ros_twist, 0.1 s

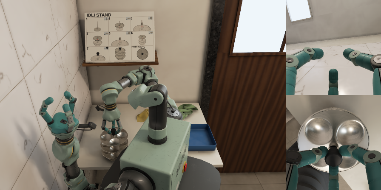R 353 -235 171, 0 0 -100, -62 -79 0, 23, tips 0 -19 145, 17 9 145, -17 11 146. L 261 162 610, -26 14 96, 4 -99 15, 40, tips 0 28 146, 24 -14 147, -24 -14 146. Base. Camera -175 584 959, 34 -79 -51, -92 -39 -2

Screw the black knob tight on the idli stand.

right_twist: {linear: {x: 0.000, y: 0.000, z: 0.000}, angular: {x: 0.00, y: 0.00, z: -2.05}}
right_gripper: {position: 0.008}
right_thumb: {thumb_x: 0.000, thumb_y: 0.000, thumb_z: 0.000}
right_index: {index_x: 0.000, index_y: 0.000, index_z: 0.000}
right_middle: {middle_x: 0.000, middle_y: 0.000, middle_z: 0.000}
left_twist: {linear: {x: 0.000, y: 0.000, z: 0.000}, angular: {x: 0.00, y: 0.00, z: 0.00}}
left_gripper: {position: 0.040}
left_thumb: {thumb_x: 0.000, thumb_y: 0.000, thumb_z: 0.000}
left_index: {index_x: 0.000, index_y: 0.000, index_z: 0.000}
left_middle: {middle_x: 0.000, middle_y: 0.000, middle_z: 0.000}
cmd_vel: {linear: {x: 0.000, y: 0.000}, angular: {z: 0.00}}
